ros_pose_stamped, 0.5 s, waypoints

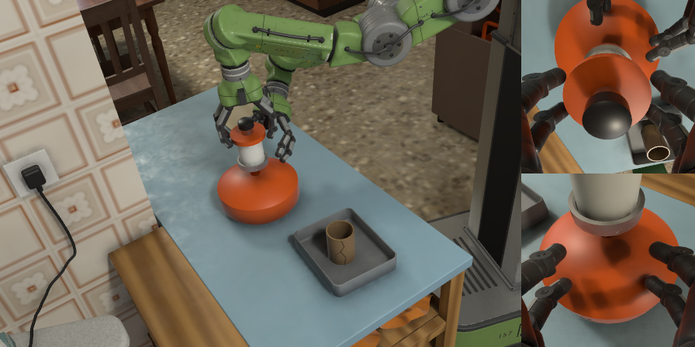R 620 17 98, 46 71 -54, 84 -55 -1, 75, tips 19 -45 146, 18 45 147, -18 45 147, -18 -45 146. L 653 69 201, 0 0 -100, -100 4 0, 76, tips 19 46 147, 18 -46 147, -18 -46 147, -18 46 147. Base. Camera 762 1087 900, -9 -78 -62, -96 23 -14
right_pose: {position: {x: 0.6202, y: 0.0170, z: 0.0980}, orientation: {x: -0.773, y: -0.416, z: -0.419, w: 0.231}}
right_gripper: {position: 0.0746}
right_thumb: {thumb_x: 0.0189, thumb_y: -0.0453, thumb_z: 0.1464}
right_index: {index_x: 0.0184, index_y: 0.0453, index_z: 0.1467}
right_middle: {middle_x: -0.0184, middle_y: 0.0451, middle_z: 0.1467}
right_ring: {ring_x: -0.0184, ring_y: -0.0454, ring_z: 0.1465}
left_pose: {position: {x: 0.6532, y: 0.0691, z: 0.2011}, orientation: {x: 0.691, y: -0.723, z: 0.000, w: 0.000}}
left_gripper: {position: 0.0763}
left_thumb: {thumb_x: 0.0187, thumb_y: 0.0460, thumb_z: 0.1468}
left_index: {index_x: 0.0184, index_y: -0.0463, index_z: 0.1469}
left_middle: {middle_x: -0.0184, middle_y: -0.0460, middle_z: 0.1466}
left_ring: {ring_x: -0.0184, ring_y: 0.0457, ring_z: 0.1467}
base: {forward: 0.0000, left: 0.0000, turn_left: 0.000}

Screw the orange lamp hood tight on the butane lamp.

right_pose: {position: {x: 0.6206, y: 0.0174, z: 0.0951}, orientation: {x: -0.773, y: -0.417, z: -0.420, w: 0.226}}
right_gripper: {position: 0.0750}
right_thumb: {thumb_x: 0.0189, thumb_y: -0.0454, thumb_z: 0.1464}
right_index: {index_x: 0.0184, index_y: 0.0449, index_z: 0.1466}
right_middle: {middle_x: -0.0184, middle_y: 0.0452, middle_z: 0.1466}
right_ring: {ring_x: -0.0184, ring_y: -0.0413, ring_z: 0.1471}
left_pose: {position: {x: 0.6542, y: 0.0696, z: 0.2029}, orientation: {x: 0.699, y: -0.715, z: -0.001, w: 0.001}}
left_gripper: {position: 0.0698}
left_thumb: {thumb_x: 0.0187, thumb_y: 0.0410, thumb_z: 0.1468}
left_index: {index_x: 0.0184, index_y: -0.0413, index_z: 0.1469}
left_middle: {middle_x: -0.0184, middle_y: -0.0405, middle_z: 0.1466}
left_ring: {ring_x: -0.0184, ring_y: 0.0402, ring_z: 0.1467}
base: {forward: 0.0001, left: 0.0001, turn_left: 0.000}
